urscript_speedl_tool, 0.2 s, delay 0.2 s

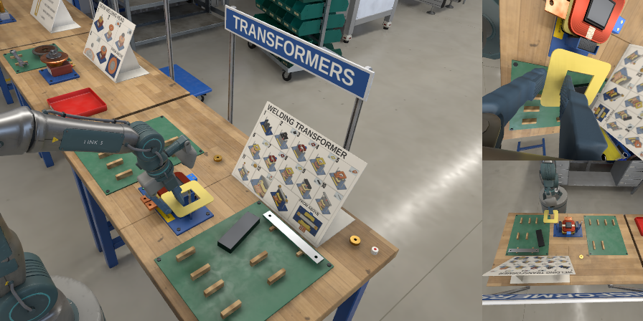R -147 771 755, 23 96 18, 74 -29 60, 29. Base. Camera 929, 3 63 77, 100 -4 0

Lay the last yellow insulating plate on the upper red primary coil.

speedl(in_tool([0.216, 0.032, 0.055, 0.00, 0.00, 0.00]), a=5)
rq_move(254)
set_base([0.000, 0.000, 0.00])
